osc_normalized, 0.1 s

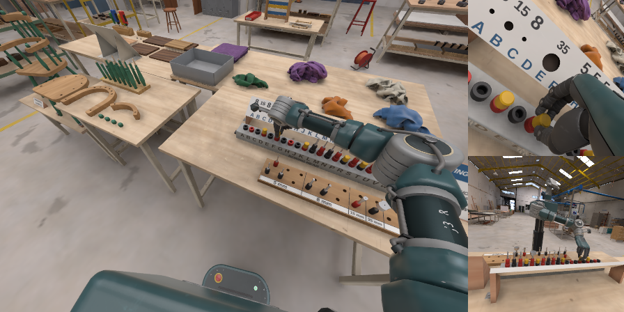R 687 -65 91, 0 -6 -100, 97 -26 1, 11, tips 15 33 124, 25 59 125, 5 59 126, -10 43 56, -22 42 51. Base. Camera 128 14 612, 59 13 -79, 22 -98 0

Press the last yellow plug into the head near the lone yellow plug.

[0.001, -0.005, -0.013, 0.000, 0.000, 0.000, 0.99, 0.000, 0.000, 0.000, 0.000, 0.000, 0.000, 0.000, 0.000, 0.000, 0.000, 0.000, 0.000, 0.000, 0.000, 0.000, 0.000, 0.000, 0.000]
